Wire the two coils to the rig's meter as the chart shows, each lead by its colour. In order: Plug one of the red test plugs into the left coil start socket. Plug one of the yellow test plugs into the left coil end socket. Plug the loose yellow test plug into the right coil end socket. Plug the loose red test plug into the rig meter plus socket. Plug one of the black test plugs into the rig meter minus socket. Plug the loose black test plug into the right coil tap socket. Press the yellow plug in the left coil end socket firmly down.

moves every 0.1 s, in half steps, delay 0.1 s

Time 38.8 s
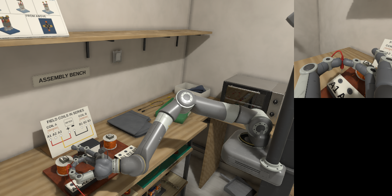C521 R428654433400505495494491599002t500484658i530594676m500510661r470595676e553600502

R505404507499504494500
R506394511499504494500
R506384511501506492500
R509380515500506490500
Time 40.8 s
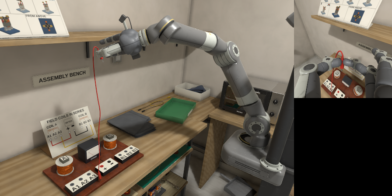C521 R459536466408538514513495599002t500484658i530594676m500510661r470595676e602540508

R576440571498506490500
R574452569498506490500
R567468560499506492500e574472492
R557480551499506492500e579470473
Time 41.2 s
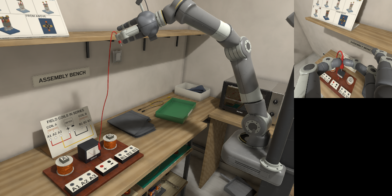C521 R475524480412544517516495599002t500484658i530594676m500510661r470595676e618533510

R552482548499506494500e573476464
R543488542497504494500e554484473
R536494533497502494500e536494496
R531498529499502494500e523498518
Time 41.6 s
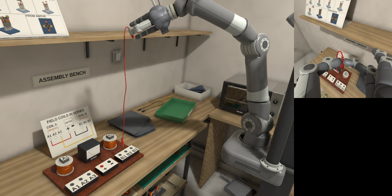C521 R486521490414547519519496598002t500484658i530594676m500510661r470595676e631529505

R533498531499504496500e515502532
R533496531499504496500e511506543
R543498540499502494500e511514565
R557500553497504492500e512522587
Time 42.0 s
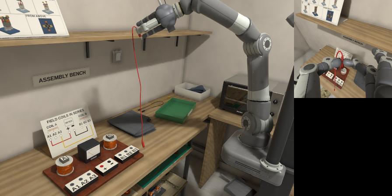C521 R493520496416550520521496598002t500484658i530594676m500510661r470595676e635531515

R572500567497506492500e520526588
R579506572499504492500
R583516576499504492500
R584526579497504492500
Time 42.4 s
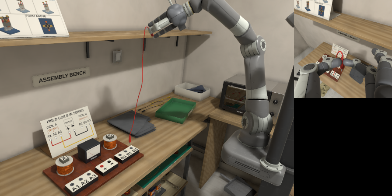C521 R510521511419554522523496597002t500484658i530594676m500510661r470595676e643537534

R580536578497504494500
R572544569499502494500
R565546560
R553548552
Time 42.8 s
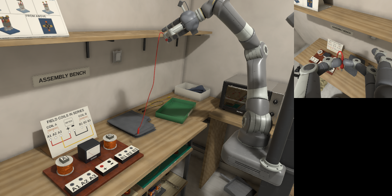C521 R527529527420556523525497597002t500484658i530594676m500510661r470595676e657547549

R542550546
R532546533
R524540524
R517530516
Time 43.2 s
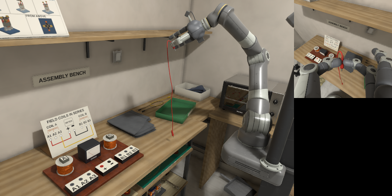C521 R536539536421557523525497597002t500484658i530594676m500510661r470595676e666555557

R510524513t500513493i500499501m500479487r500498501
R506516509t500513492m500479486r500499500
R503510506t500514491m500476484
Rt500516490i500501500m500474482r500501500
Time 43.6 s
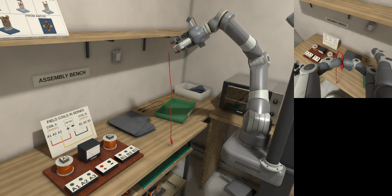C521 R539543538421557523525496597002t500484658i530594677m500510661r470593677e668558559

hold
hold
hold
hold
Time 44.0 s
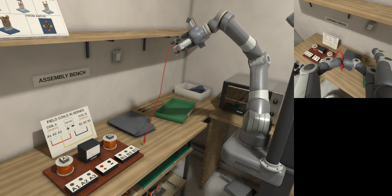C521 R539544538421557523525496597002t500484658i530595677m500510661r470595677e668558559

hold
hold
hold
hold
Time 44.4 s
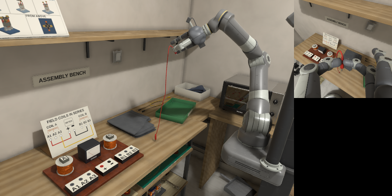C521 R539544538421557523525496597002t500484658i530595677m500510661r470595677e668558559

hold
hold
hold
hold
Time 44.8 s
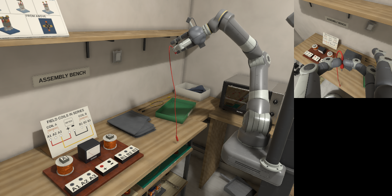C521 R539544538421557523525496597002t500484658i530595677m500510661r470595677e668558559

hold
hold
hold
hold
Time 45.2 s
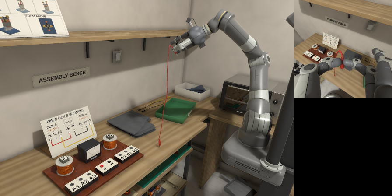C521 R539544538421557523525496597002t500484658i530595677m500510661r470595677e668558559

hold
hold
hold
hold
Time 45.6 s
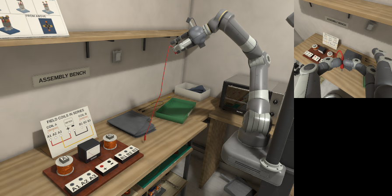C521 R539544538421557523525496597002t500484658i530595677m500510661r470595677e668558559

hold
hold
hold
hold
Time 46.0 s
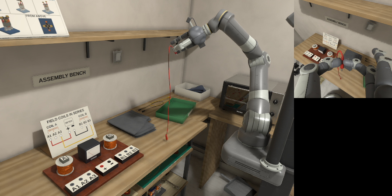C521 R539544538421557523525496597002t500484658i530595677m500510661r470595677e668558559

hold
hold
hold
hold
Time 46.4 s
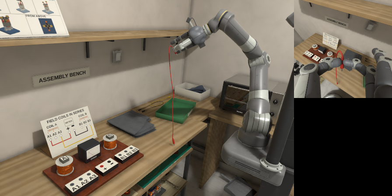C521 R539544538421557523525496597002t500484658i530595677m500510661r470595677e668558559

hold
hold
hold
hold
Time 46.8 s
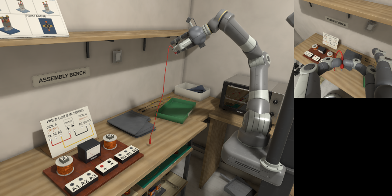C521 R539544538421557523525496597002t500484658i530595677m500510661r470595677e668558559

hold
hold
hold
hold
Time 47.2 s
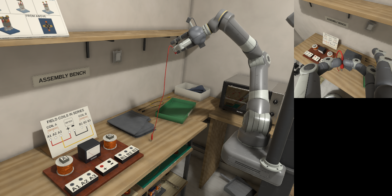C521 R539544538421557523525496597002t500484658i530595677m500510661r470595677e668558559

hold
hold
hold
hold
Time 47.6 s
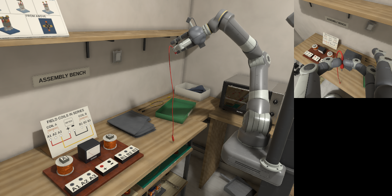C521 R539544538421557523525496597002t500484658i530595677m500510661r470595677e668558559

hold
hold
hold
hold
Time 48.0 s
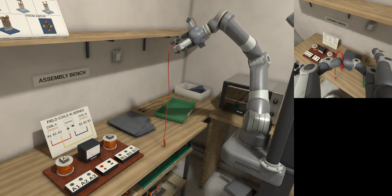C521 R539544538421557523525496597002t500484658i530595677m500510661r470595677e668558559

hold
hold
hold
hold
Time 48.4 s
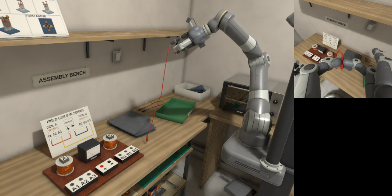C521 R539544538421557523525496597002t500484658i530595677m500510661r470595677e668558559

hold
hold
hold
hold
